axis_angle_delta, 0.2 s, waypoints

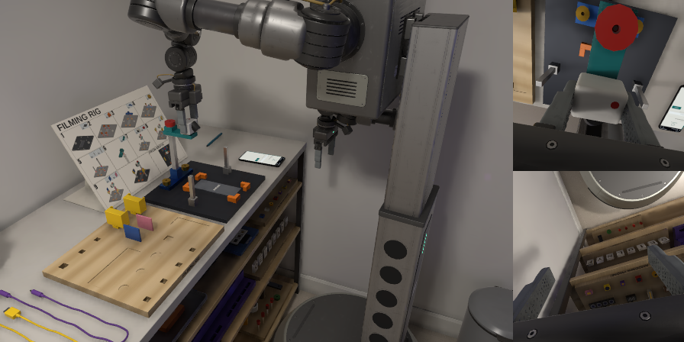R 226 -222 26, 0 0 -100, 0 100 0, 110. L 535 139 221, -5 4 -100, 9 -99 -4, 49. Base. Camera -258 1043 703, 46 -75 -48, -86 -51 -2

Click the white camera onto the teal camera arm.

right position: 0.0 0.0 0.0
left position: -0.3 0.2 -0.1; rotation: -0.55 -0.83 -0.01 2.7; gripper: 3.9
base: 0.0 0.0 0.0
